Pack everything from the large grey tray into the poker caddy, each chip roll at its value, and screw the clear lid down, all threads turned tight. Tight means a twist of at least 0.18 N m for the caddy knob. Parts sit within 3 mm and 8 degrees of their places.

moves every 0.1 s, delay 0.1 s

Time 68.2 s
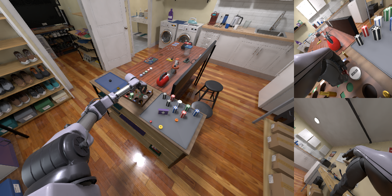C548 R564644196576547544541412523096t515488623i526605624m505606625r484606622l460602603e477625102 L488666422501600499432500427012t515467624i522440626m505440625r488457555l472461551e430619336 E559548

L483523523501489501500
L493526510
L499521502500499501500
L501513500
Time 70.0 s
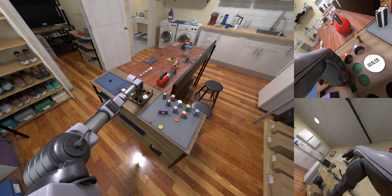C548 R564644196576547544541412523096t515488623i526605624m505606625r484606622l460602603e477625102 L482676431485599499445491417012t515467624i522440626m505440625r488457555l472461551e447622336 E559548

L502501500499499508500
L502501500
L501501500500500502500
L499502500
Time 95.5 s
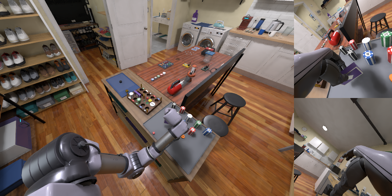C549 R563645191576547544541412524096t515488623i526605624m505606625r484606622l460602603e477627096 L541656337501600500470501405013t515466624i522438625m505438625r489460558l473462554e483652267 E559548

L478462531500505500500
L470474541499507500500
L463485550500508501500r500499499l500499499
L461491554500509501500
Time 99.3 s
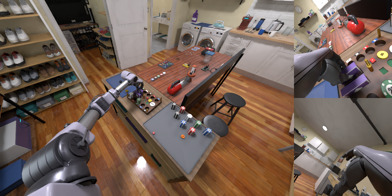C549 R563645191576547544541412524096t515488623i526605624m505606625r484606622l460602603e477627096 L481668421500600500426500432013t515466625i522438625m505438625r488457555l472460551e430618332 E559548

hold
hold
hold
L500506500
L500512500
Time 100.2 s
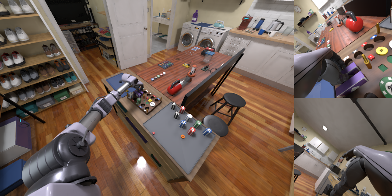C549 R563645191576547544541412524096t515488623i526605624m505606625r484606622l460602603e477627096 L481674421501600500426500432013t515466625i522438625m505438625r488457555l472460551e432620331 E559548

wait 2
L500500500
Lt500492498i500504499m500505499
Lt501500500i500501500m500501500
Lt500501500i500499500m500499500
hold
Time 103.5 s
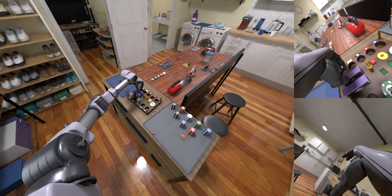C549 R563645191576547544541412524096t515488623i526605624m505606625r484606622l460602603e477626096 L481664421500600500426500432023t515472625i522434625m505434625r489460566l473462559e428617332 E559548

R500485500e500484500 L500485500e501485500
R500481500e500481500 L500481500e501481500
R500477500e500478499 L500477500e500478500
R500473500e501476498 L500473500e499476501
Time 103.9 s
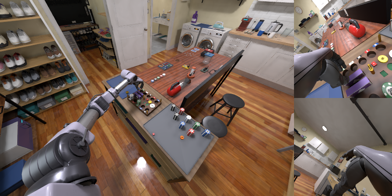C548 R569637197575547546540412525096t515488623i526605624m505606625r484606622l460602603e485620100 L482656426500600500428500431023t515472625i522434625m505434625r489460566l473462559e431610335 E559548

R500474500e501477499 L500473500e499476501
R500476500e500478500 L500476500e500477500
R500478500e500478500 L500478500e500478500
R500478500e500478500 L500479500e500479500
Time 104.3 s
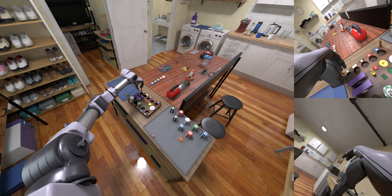C548 R568638199576547545541412524096t515488623i526605624m505606625r484606622l460602603e483620103 L484657428500600500427500432023t515472625i522434625m505434625r489460566l473462559e432611339 E559548

R500477500e500478500 L500478500e500478500
R500478500e500478500 L500478500e501478500
R500478500e500478500 L500477500e500477500
R500479500e500478501 L500479500e500478500
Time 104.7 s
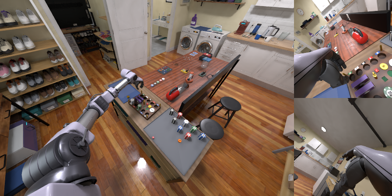C548 R567638197576547545541412524096t515488623i526605624m505606625r484606622l460602603e482621100 L482658426500600500427500432023t515472625i522434625m505434625r489460566l473462559e430611337 E559548

R500478500e500478500 L500478500e500478500
R500477500e500478500 L500477500e500478500
R500478500e500478500 L500478500e500478500
R500479500e500478500 L500479500e501478500
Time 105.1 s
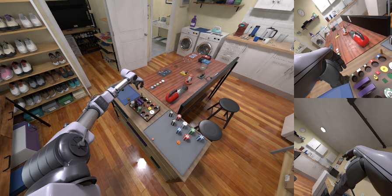C548 R566635198575547546541412524096t515488623i526605624m505606625r484606622l460602603e482619101 L481655427500600500427500431023t515472625i522434625m505434625r489460566l473462559e429609337 E559548

R500478500e500477500 L500479500e501478500
R500479500e500478500 L500479500e500478500
R500478500e500478500 L500478500e500478500
R500477500e500478500 L499477500e500477500
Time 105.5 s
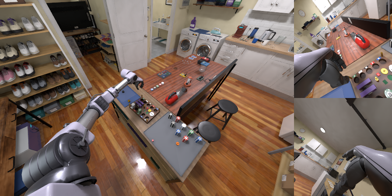C548 R561638197576547544541412524096t515488623i526605624m505606625r484606622l460602603e475621102 L480658428500600500426500433023t515472625i522434625m505434625r489460566l473462559e426611339 E559548

R500479500e500479500 L500478500e500478500
R500478500e500479500 L500478500e500479500
R500478500e500479500 L500478500e500479500
R500480500e500479500 L500480500e501479500
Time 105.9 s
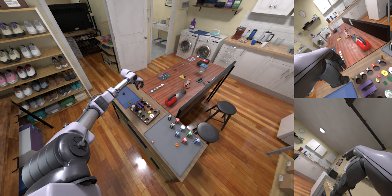C548 R568638196576547545541412524096t515488623i526605624m505606625r484606622l460602603e483621099 L483658425500600500427500432023t515472625i522434625m505434625r489460566l473462559e431611336 E559548

R500484500e499480502 L500484500e502481499
R500489500e498485502 L500489500e503485499
R500494500e499491501 L500494500e502492499
hold
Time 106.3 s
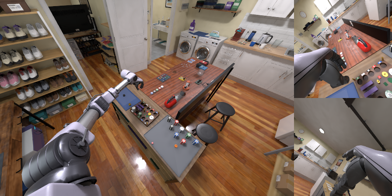C548 R562641195576547545541412524096t515488623i526605624m505606625r484606622l460602603e476622100 L478660425500600500427500432023t515472625i522434625m505434625r489460566l473462559e426613335 E559548

hold
hold
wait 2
B502503496
B509510487
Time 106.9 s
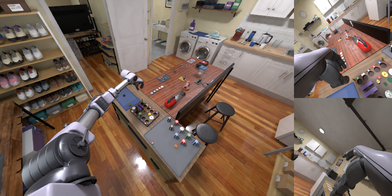C548 R562642195576547545541412524096t515488623i526605624m505606625r484606622l460602603e476623100 L478661425500600500427500432023t515472625i522434625m505434625r489460566l473462559e427613336 E559548

B519520475
B530530463
B537537454
B544543446
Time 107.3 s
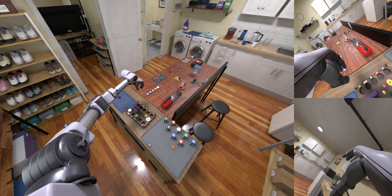C548 R566642198577547542542412523096t515488623i526605624m505606625r484606622l460602603e477623108 L490662430500600500425500434023t515472625i522434625m505434625r489460566l473462559e439614346 E559548

B546545443
B547546441
B545544444
B540539450
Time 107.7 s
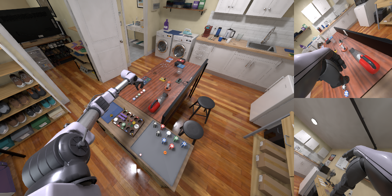C548 R565642198578547541542412522096t515488623i526605624m505606625r484606622l460602603e473623110 L492661432500600500424500435023t515472625i522434625m505434625r489460566l473462559e439614348 E559548

B532532459
B523523470
B513514482
hold
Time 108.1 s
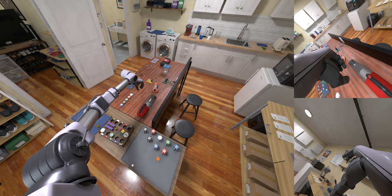C548 R564644197577547543541412523096t515488623i526605624m505606625r484606622l460602603e476625104 L487663430500600500425500434023t515472625i522434625m505434625r489460566l473462559e433615341 E559548

hold
hold
hold
hold
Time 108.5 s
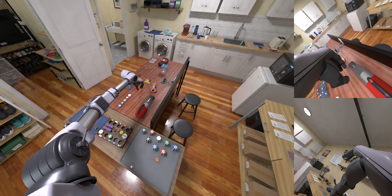C548 R569643194575547546540412524096t515488623i526605624m505606625r484606622l460602603e484624097 L483662423500600500428500431023t515472625i522434625m505434625r489460566l473462559e431615333 E559548

hold
L503496496500501500500t500503500i500498500m500497500
L506494491500503500500t500506500i501494500m500493500
L513501482500506500500t500509500i501491500m500491500
L519512472500509500500t500510500i501491500m500491500
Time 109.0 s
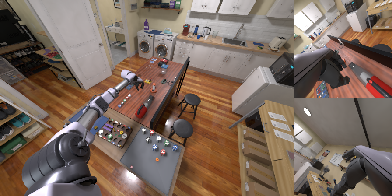C548 R569643194575547546540412524096t515488623i526605624m505606625r484606622l460602603e484624097 L485661419500600500425500434034t515477625i523428625m505428626r489460566l473462559e429615332 E559548

L527521461500512500500
L531525455500514500500
L534527453499515500500
L536528450499516500500
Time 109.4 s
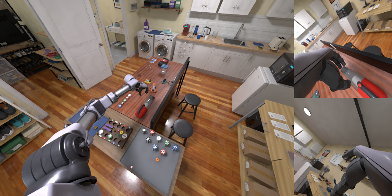C548 R569643194575547546540412524096t515488623i526605624m505606625r484606622l460602603e484624098 L496669405500600501415500447047t515484625i523423625m505423626r489460566l473462559e427622326 E559548

L536527450499516499500
L535527450500516499500
L535527451500516500500
L535527452500516500500
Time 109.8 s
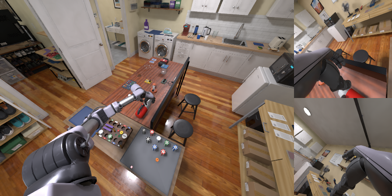C548 R569643194575547546540412524096t515488623i526605624m505606625r484606622l460602603e484624098 L510681384500600501406501467047t515484625i523423625m505422626r489460566l473462559e432634318 E559548

L535526452499516500500
L534527451499516500500
L535527450500516500500
L534526452500515500500
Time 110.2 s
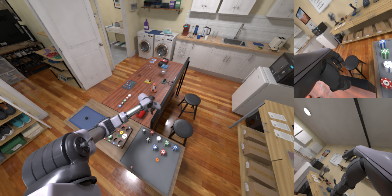C548 R569643194576547545540412524096t515488623i526605624m505606625r484606622l460602603e484624098 L525692365500600500401500489047t515484625i523423625m505422626r489460566l473462559e444645306 E559548

L535527450499515500500
L536527450499516500500
L535527452500516500500
L535527451500516500500
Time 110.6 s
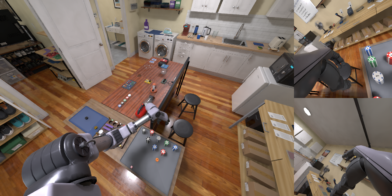C548 R568643194575547546540412524096t515488623i526605624m505606625r484606622l460602603e484624098 L539703345500600499401500512047t515484625i523423625m505422626r489460566l473462559e459651293 E559548

L534526452500515500500
L535526452500515500500
L535526452500515500500
L532525454500515500500
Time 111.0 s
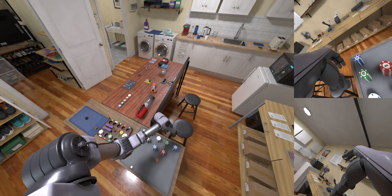C548 R569643194576547546540412524096t515488623i526605624m505606625r484606622l460602603e484624098 L554714325500600499406500533047t515484625i523423625m505422626r489460566l473462559e475652282 E559548

L524523464500512500500
L518521475500508500500
L510519486500504500500
L504515494
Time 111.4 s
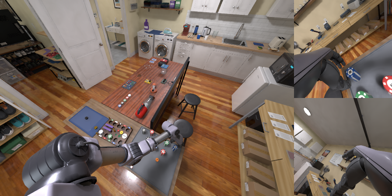C548 R569643194575547546540412524096t515488623i526605624m505606625r484606622l460602603e484624098 L563723311500600499412500547047t515484625i523423625m505422626r489460566l473462559e485648279 E559548

L500510498
hold
hold
hold
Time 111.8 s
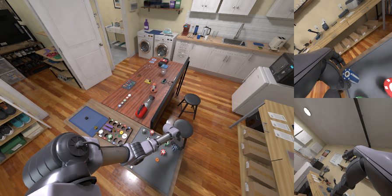C548 R569643194575547546540412524096t515488623i526605624m505606625r484606622l460602603e484624097 L564727310500600499412500548047t515484625i523423625m505422626r489460566l473462559e486648279 E559548

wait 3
L500505500
L500510499
L501512499
L501512499
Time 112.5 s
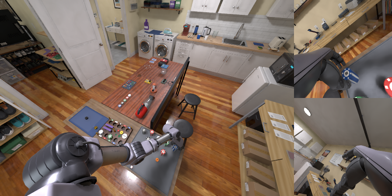C548 R569643194575547546540412524096t515488623i526605624m505606625r484606622l460602603e484624097 L564729310500600499412500547047t515484625i523423625m505422626r489460566l473462559e488647280 E559548

L500511500
L499510501
L499506500
hold
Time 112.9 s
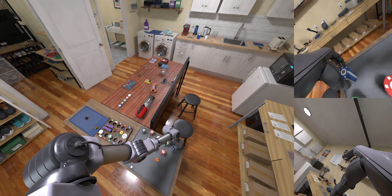C548 R569643194575547546540412524096t515488623i526605624m505606625r484606622l460602603e484624097 L564734310500600499412500547047t515484625i523423625m505422626r489460566l473462559e490645282 E559548

hold
hold
Lt500497500i500501500m500502500
Lt500494500i500505500m500505500
Lt500494500m500505500
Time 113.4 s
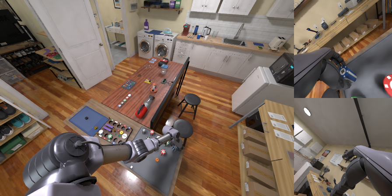C548 R569643194575547546540412524096t515488623i526605624m505606625r484606622l460602603e484624097 L564734310500600499412500547043t515482625i523424625m505425626r489460566l473462559e490645282 E559548

Lt500495500i500505500m500505500
Lt500495500i500505500m500505500
Lt499500500i500505500m500506500
Lt500496499i500501500m500502499
Lt501488497i500503499m500504498r500500498l500500498
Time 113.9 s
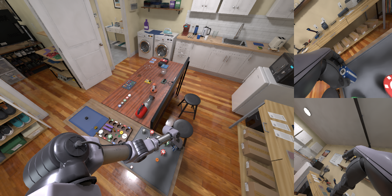C548 R569643194575547546540412524096t515488623i526605624m505606625r484606622l460602603e484624097 L564734310500600499412500547035t515479625i523430626m505430626r489460566l473462559e490645282 E559548

Lt502481495i500505498m500506497r500500497
Li499507498m500508497l500500497
Lt501483496i499509498m500509497r500500497
L501495500r500500497l500500498
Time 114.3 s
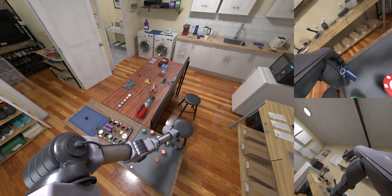C548 R569643194575547546540412524096t515488623i526605624m505606625r484606622l460602603e484624097 L564734310500600499412500547032t515476624i523429625m505429625r489460562l473462556e490645282 E559548

L501490500l500500498
L500483500r500500497l500500498
L498478501
L492468503500501500500t502483496r500499497l500499498
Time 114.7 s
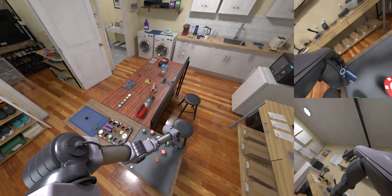C548 R569643194575547546540412524096t515488623i526605624m505606625r484606622l460602603e484624097 L564729310500600499412500548032t515476624i523429625m505429625r489460559l473462554e486648279 E559548

L485461507
L470464512500501500500
L456472517500502500500r500499499l500499498
L444482521500503500500
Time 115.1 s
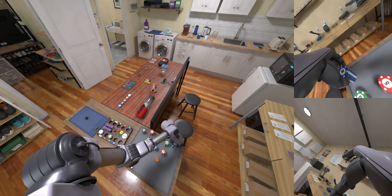C548 R569643194575547546540412524096t515488623i526605624m505606625r484606622l460602603e484624097 L556715313500600500413500549032t515476624i523429625m505429625r488459557l473461552e472654278 E559548

L440489524500503500500
L440494524499503501500
L439494524499503501500
L438494524499503500500
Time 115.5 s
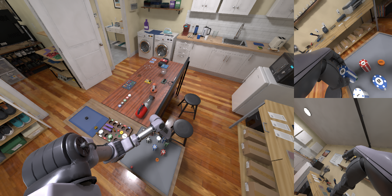C548 R569643194575547546540412525096t515488623i526605624m505606625r484606622l460602603e484624097 L532710322500600500415500552032t515476624i523429625m505429625r488458556l472461551e448655287 E559548

L438494524500503500500
L439494523500503500500
L440493523
L440493523499502500500
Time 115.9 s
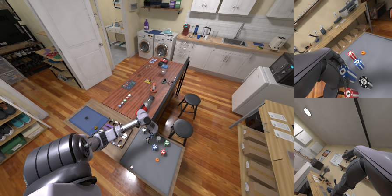C548 R569643194575547546540412525096t515488623i526605624m505606625r484606622l460602603e484624097 L506708331500600500417500556032t515476624i523429625m505429625r488458556l472461551e422644300 E559548

L440493524499503500500
L440493524499503500500
L439494523500503501500
L439495523500503501500
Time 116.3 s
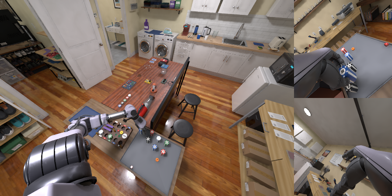C548 R569643194575547546540412525096t515488623i526605624m505606625r484606622l460602603e484624097 L481705340500600500419501559032t515476624i523429625m505429625r488458556l472461551e403622314 E559548

L442498522500503500500
L449507520
L458518516499501500500
L471527510499501500500
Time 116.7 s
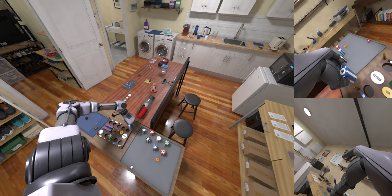C548 R569643194575547546540412524096t515488623i526605624m505606625r484606622l460602603e484624097 L459707349500600500421500561032t515476624i523429625m505429625r488458556l472461551e398610319 E559548

L484531506
L493531502
L498529500
L500521500
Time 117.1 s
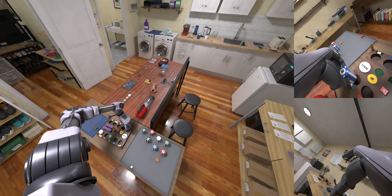C548 R569643194575547546540412524096t515488623i526605624m505606625r484606622l460602603e484624098 L452719351501600499422501562032t515476624i523429625m505429625r488458556l472461551e404623313 E559548

L500513500t503483496r500499499l500499500
L500506500
hold
hold
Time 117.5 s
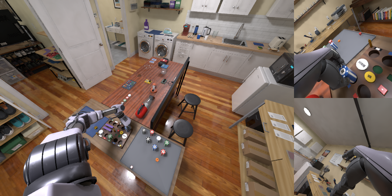C548 R569643194575547546540412524096t515488623i526605624m505606625r484606622l460602603e484624097 L452724351501600499422501562032t516476624i523429625m505430625r488457555l472460551e407627312 E559548

hold
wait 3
L500501501
L500502501
L501503501
